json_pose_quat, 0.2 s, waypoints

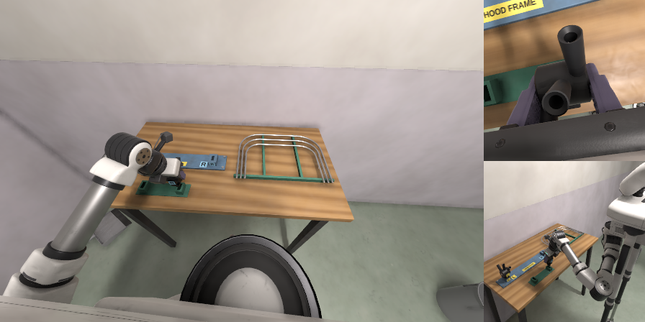R 547 267 96, 37 1 -93, 3 -100 1, 48. Base. Camera 247 7 550, 65 6 -76, 9 -100 0
{"arm": {"position": [0.547, 0.267, 0.096], "rotation": [0.000, 0.982, 0.014, 0.189], "gripper": 0.048}, "base": [0.000, 0.000, 0.000]}

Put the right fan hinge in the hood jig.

{"arm": {"position": [0.565, 0.256, 0.125], "rotation": [0.000, 0.982, 0.014, 0.190], "gripper": 0.030}}
